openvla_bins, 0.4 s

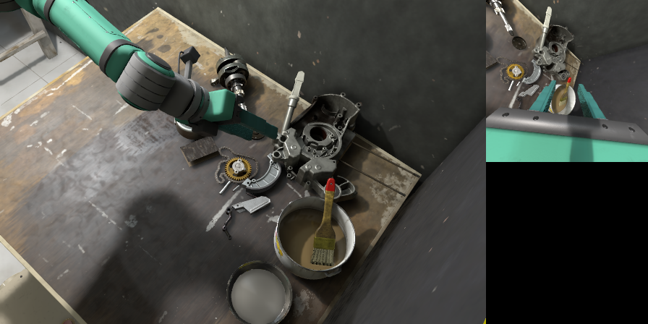R 33 -59 825, 67 24 70, 72 0 -69, 56. Camera 983, 4 -50 -87

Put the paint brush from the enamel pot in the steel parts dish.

179 169 161 140 159 136 97
